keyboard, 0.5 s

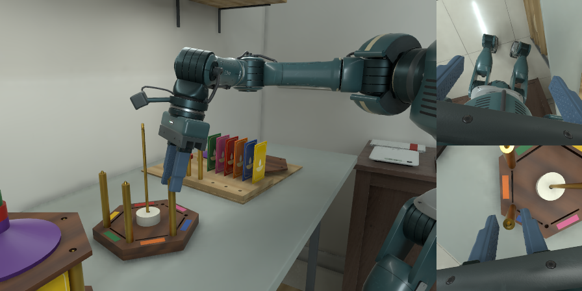R -84 214 545, -22 97 -13, -49 1 87, 29. L 237 -106 393, 0 100 0, -49 0 87, 110. Base. Camera 345, 0 26 97, 100 -1 0

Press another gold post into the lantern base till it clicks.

R> d6 r49 w58 e9
